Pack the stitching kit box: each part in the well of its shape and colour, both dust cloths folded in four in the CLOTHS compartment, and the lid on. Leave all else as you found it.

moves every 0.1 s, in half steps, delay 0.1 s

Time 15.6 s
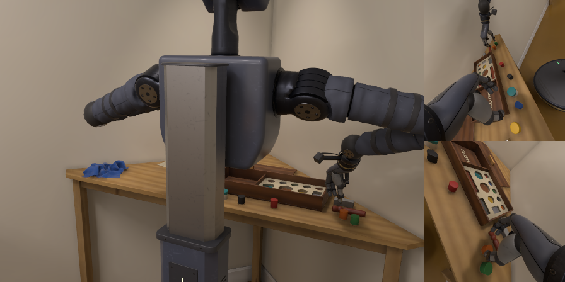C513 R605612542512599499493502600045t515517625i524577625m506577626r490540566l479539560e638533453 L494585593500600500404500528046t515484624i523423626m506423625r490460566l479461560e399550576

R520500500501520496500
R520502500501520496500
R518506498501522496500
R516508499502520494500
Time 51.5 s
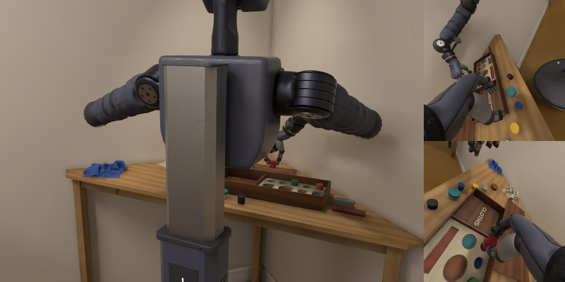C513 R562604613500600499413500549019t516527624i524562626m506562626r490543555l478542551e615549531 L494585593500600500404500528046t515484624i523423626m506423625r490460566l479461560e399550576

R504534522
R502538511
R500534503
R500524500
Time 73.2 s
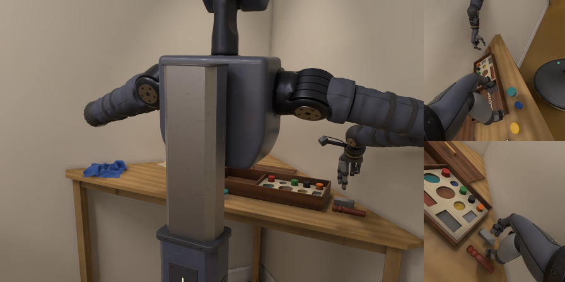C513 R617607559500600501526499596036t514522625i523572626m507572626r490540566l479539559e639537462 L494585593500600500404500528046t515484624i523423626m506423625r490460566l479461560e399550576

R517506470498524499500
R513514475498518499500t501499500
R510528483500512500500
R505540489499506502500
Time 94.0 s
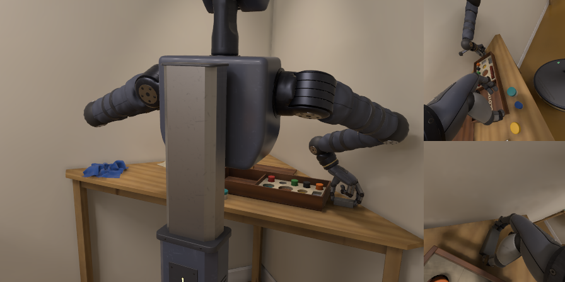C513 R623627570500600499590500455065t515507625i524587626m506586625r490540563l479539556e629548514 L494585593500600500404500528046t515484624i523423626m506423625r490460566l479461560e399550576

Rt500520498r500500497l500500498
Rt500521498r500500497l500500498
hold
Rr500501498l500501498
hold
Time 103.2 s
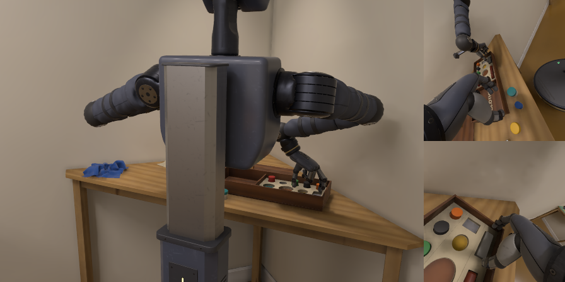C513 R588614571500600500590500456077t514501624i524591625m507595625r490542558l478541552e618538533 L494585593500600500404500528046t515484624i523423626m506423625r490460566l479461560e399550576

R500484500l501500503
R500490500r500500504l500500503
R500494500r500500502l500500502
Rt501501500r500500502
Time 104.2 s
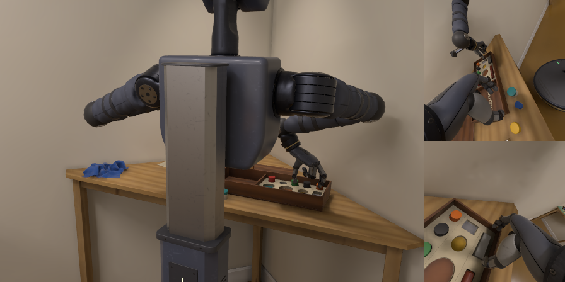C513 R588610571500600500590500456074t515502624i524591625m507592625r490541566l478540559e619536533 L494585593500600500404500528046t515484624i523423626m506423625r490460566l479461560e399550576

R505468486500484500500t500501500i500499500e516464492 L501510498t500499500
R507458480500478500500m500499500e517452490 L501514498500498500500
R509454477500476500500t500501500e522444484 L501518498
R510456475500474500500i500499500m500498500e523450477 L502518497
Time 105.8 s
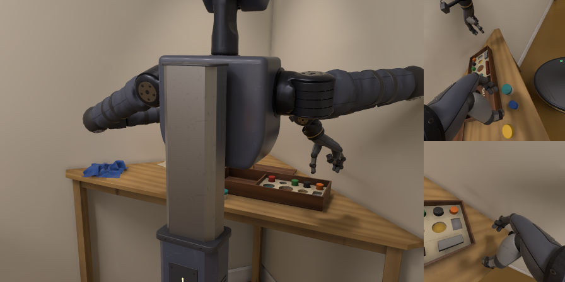C513 R597592552500600500595500530071t515504624i524590625m506590625r490541566l479539560e638514504 L495600591500600500403500524044t515483625i523424626m506424625r490460566l479461560e399555572

R515492476500472500500 L502520497500498500500i500501500
R515492476500474500500 L501518498m500501500
R515494479500474500500 L501518498
R512496487500480500500 L501518498
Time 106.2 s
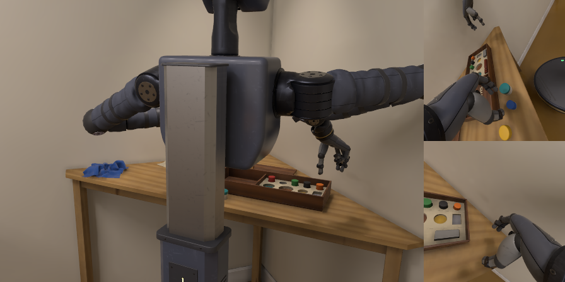C513 R600590547500600500588500547071t515504624i524590625m506590625r490541566l479539560e640513494 L496604591500600499403500523043t515482625i523425626m506424625r490460566l479461560e399557571

R506498495 L500518497502498501500
L500514500
hold
hold
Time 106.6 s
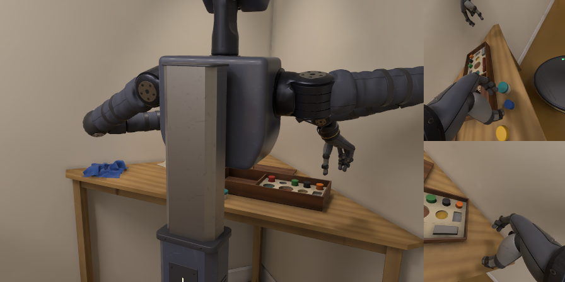C513 R602590545500600500583500555071t515504624i524590625m506590625r490541566l479539560e642513487 L496607591499600500402500522043t515482625i523425626m506425625r490460566l479461560e399558571

hold
hold
hold
R504504498500498500500e503514485 L500502500t500499500i500501500
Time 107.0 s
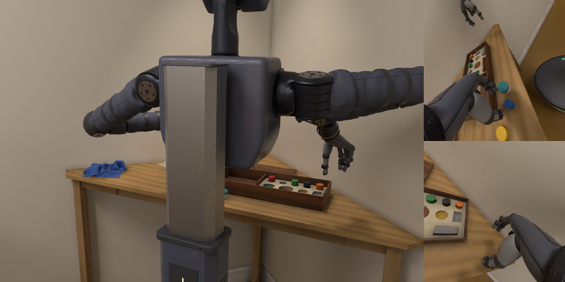C513 R602590545500600500584500555071t515504624i524590625m506590625r490541566l479539560e642513487 L496607591500600500402500522043t515482625i523425626m506425625r490460566l479461560e400558571

R509508494500494500500e504522471
R520516490500490500500e507524449 L498504499
R527522487500486500500e506530433 L500506497
R534526483500482500500e501530417 L501510498e501502498
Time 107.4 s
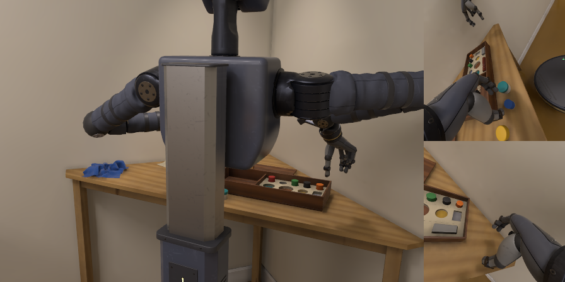C513 R604592545500600500581500559071t515504624i524590625m506590625r490541566l479539560e642517480 L496608591500600500402500522042t515482625i523426626m506425625r490460566l479461560e399558570

R538528481502478501500 L500510500e500502497
R536528477502478501500 L500510500
R533528472500478500500 L500510500498498499500
R530524468501482498500 L500510500
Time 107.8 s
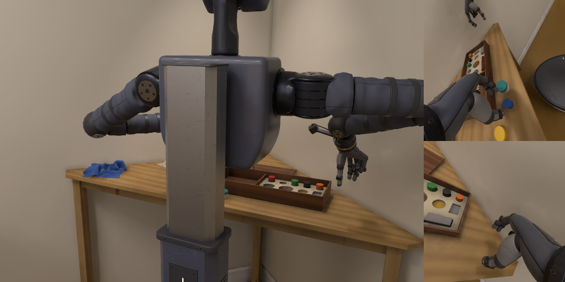C513 R613599539500600500570501572071t515504624i524590625m506590625r490541566l479539560e640522458 L496610590500600500402500522042t515482625i523426626m506425625r490460566l479461560e400559570

R526520464503486500500 L500512500
R520518458502486501500 L500512497
R517516453500488500500 L498510499
R516514450500490500500 L500510500
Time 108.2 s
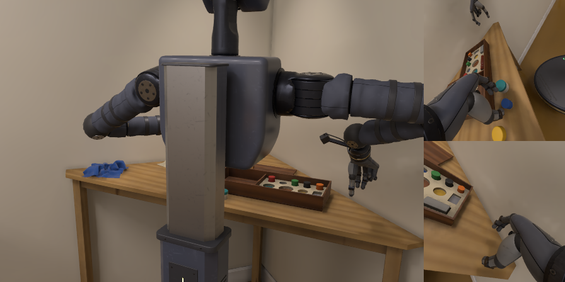C513 R618603531500600500561500580071t515504624i524590625m506590625r490541566l479539560e634524441 L496613590500600499402500521042t515482625i523426626m506425625r490460566l479461560e400560569

R516514450500488500500e466490434 L500510500
R516512450500488500500e464484440 L500510500
R514514449500488500500 L500510500501500498500
R516514450500490500500 L500510500
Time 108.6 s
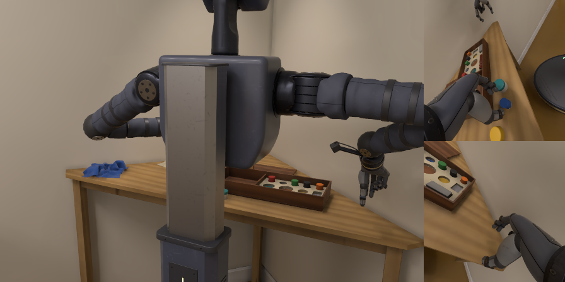C513 R621606520500600500553500585071t515504624i524590625m506590625r490541566l479539560e626521427 L496615590500600499402500521042t515482625i523426626m506425625r490460566l479461560e400561569

R515512452500490500500 L500510500
R513512455500490500500 L500510500
R511510461500490500500 L500508500
R507508473
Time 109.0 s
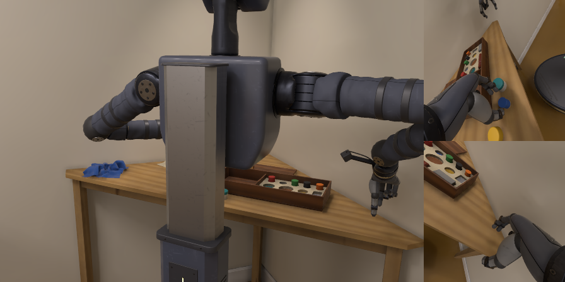C513 R624609510500600500547500588071t515504624i524590625m506590625r490541566l479539560e620518420 L496617590501600500402501521042t515482625i523426626m506425625r490460566l479461560e400562568

R506506485499496502500 L500504500
L500502500
R501500498500500500500
hold
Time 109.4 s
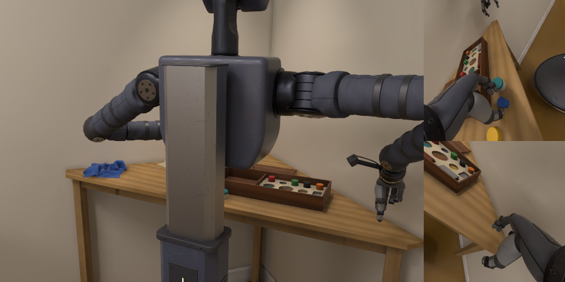C513 R625610506500600500544500590071t515504624i524590625m506590625r490541566l479539560e618516418 L496618590501600500402501521042t515482625i523426626m506425625r490460566l479461560e400562568

hold
hold
L500502500
L500504500
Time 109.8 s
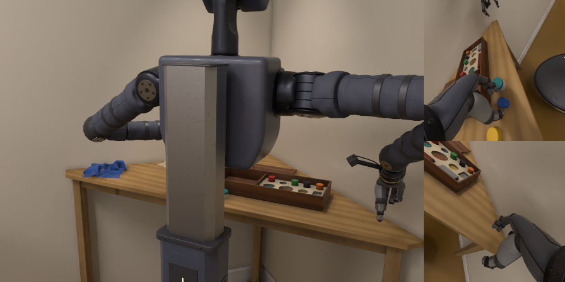C513 R625610506500600500544500590071t515504624i524590625m506590625r490541566l479539560e617516418 L496618590501600500402501521042t515482625i523426626m506425625r490460566l479461560e400562568

L500506500
L500508500
L500512500
L500514500
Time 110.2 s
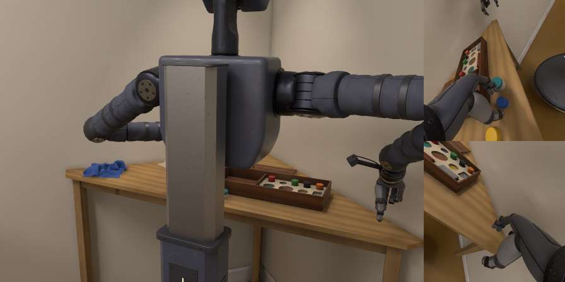C513 R625610506500600500544500590071t515504624i524590625m506590625r490541566l479539560e617516418 L496619590501600500402501521042t515482625i523426626m506425625r490460566l479461560e400562568

L500512500
L500512500
L501514498
L501514498500498503500
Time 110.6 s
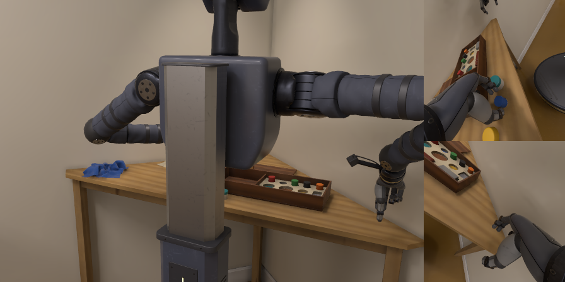C513 R625610506500600500544500590071t515504624i524590625m506590625r490541566l479539560e617516418 L496622590501600500402501521042t515482625i523426626m506425625r490460566l479461560e401564567

L500512500
L500510500500500500500
L500506500
L500504500
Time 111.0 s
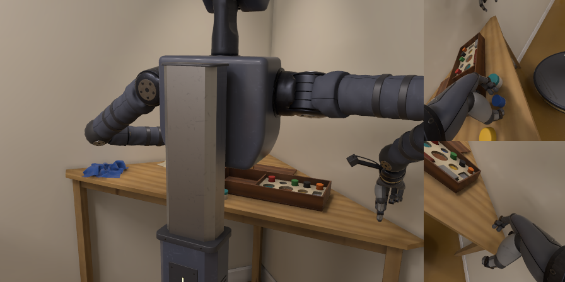C513 R625610506500600500544500590071t515504624i524590625m506590625r490541566l479539560e617516418 L496625590500600500402500520042t515482625i523426626m506425625r490460566l479461560e402565567

hold
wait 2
Lt500495500i500505500m500504500
hold
Lt500495500i500505500m500504500
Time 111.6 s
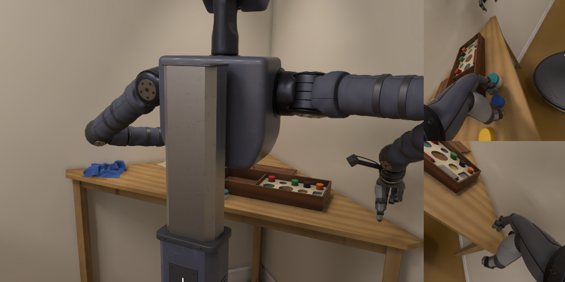C513 R625610506500600500544500590071t515504624i524590625m506590625r490541566l479539560e617516418 L496625590500600500402500520040t515481625i523427626m506426625r490460566l479461560e402565567

Lt499495500i500506500m500504500
Lt499496500i500505500m500504500
Lt500495500i500506500m500504501
Lt500495500i500506500m500504501
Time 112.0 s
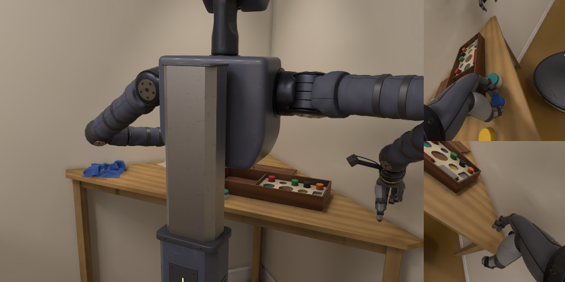C513 R625610506500600500544500590071t515504624i524590625m506590625r490541566l479539560e617516418 L496625590500600500402500520026t515474625i523435626m506432625r490460566l479461560e402565567

Lt500499500i500501500m500505500
Lm500506499
Lt500500499m500506499
Lt501495499i500504499m500501499
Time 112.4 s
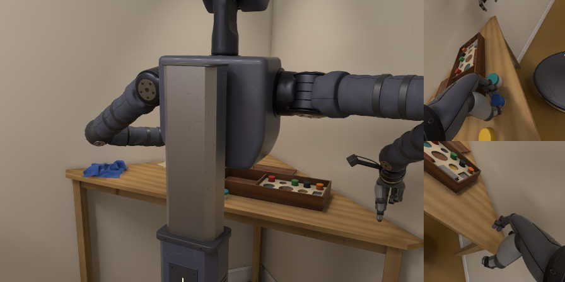C513 R625610506500600500544500590071t515504624i524590625m506590625r490541566l479539560e617516418 L496625590500600500402500520023t515474625i524436626m506437626r490460566l479461560e402565567

Lt501489498i500506499m500502499r500500498l500500498
Lt501488498r500500497
Lt501489497i499506498m500504498r500500497l501500497
Lt501489497i499507498m500505498r500500497
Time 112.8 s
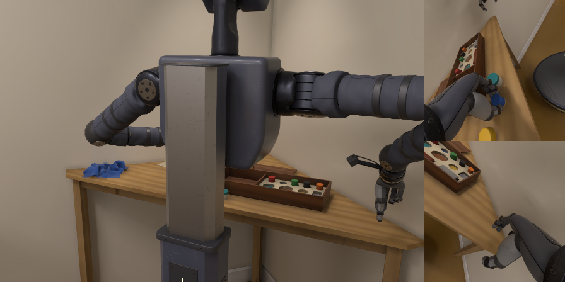C513 R625610506500600500544500590071t515504624i524590625m506590625r490541566l479539560e617516418 L496625590500600500402500520020t515472625i524437626m506437625r490460564l478461558e402565567

Lt501489497r500500497l501499497
Lr500500497
Lt501488497i498507498r500500497l500500498
Lr500499497l500500498
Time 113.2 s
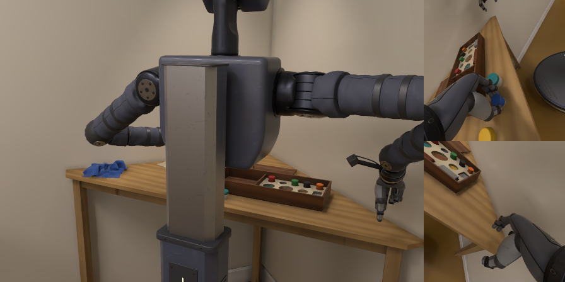C513 R625610506500600500544500590071t515504624i524590625m506590625r490541566l479539560e617516418 L496625590500600500402500520020t515472624i525437626m506437625r490460561l479460555e402565567

Ll500500498
Lt501487497i499508498r500499498l500499498
L500496500m500505498r500499498l500499498
L500490500
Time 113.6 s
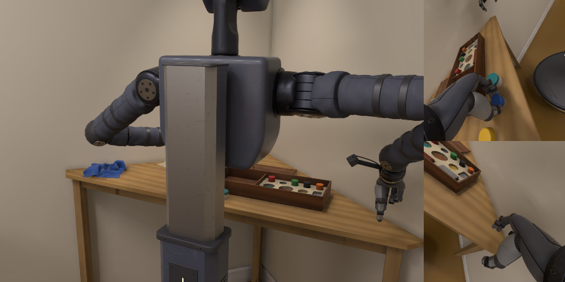C513 R625610506500600500544500590071t515504624i524590625m506590625r490541566l479539560e617516418 L496625590500600500402500520019t515472624i524437626m506437625r490459558l478459552e402565567

L500478500i498508497r499499499l500499499
L500466500t502486496m500506498r499499499
L500454500
L500444500i499509497r500499499
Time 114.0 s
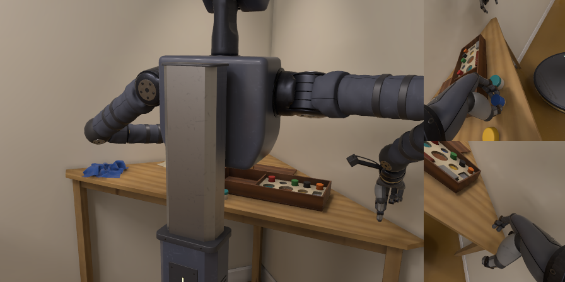C513 R625610506500600500544500590071t515504624i524590625m506590625r490541566l479539560e617516418 L496619590500600500402500520019t515472624i524437626m506437625r490458556l478458551e401562568

L500442500t502485496
L504446501
L510454503
L523462506
